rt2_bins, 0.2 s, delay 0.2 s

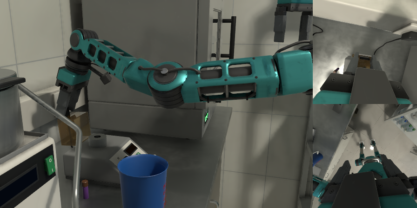R 283 22 386, 0 0 -100, 0 -100 0, 94. L 547 632 189, 25 26 -93, 70 -71 0, 37. Camera -340 798 433, 85 -45 -26, -47 -88 0

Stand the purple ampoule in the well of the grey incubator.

0 128 128 128 128 128 128 0 96 124 129 122 134 138 162
